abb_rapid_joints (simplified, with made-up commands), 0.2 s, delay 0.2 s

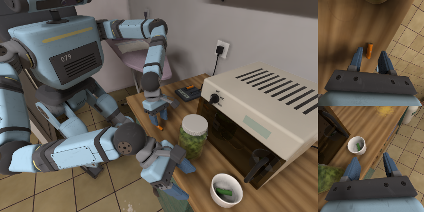R joints 60 29 -41 74 -146 59 22, 869 -313 138, 82 8 -57, 10 -100 0, 59. L joints 97 3 -107 74 -92 66 53, 673 -83 61, 26 -9 -96, -34 -94 0, 42. Torso joints 289. Camera 896 -491 525, -37 67 -64, 88 48 -1
T_ROB_R: MoveAbsJ [60.4,29.2,-40.9,73.6,-145.9,59.2,22.4], v10, fine, tool0;
T_ROB_R: g_MoveTo 59.5;
T_ROB_L: MoveAbsJ [96.8,3.0,-107.0,74.0,-91.6,66.0,52.9], v10, fine, tool0;
T_ROB_L: g_MoveTo 42.2;
Set_torso [289.3];

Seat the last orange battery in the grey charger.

T_ROB_R: MoveAbsJ [60.5,29.2,-40.9,73.5,-145.8,59.2,22.3], v10, fine, tool0;
T_ROB_L: MoveAbsJ [96.2,2.8,-107.2,73.2,-91.8,65.6,52.5], v20, fine, tool0;
T_ROB_L: g_MoveTo 32.2;
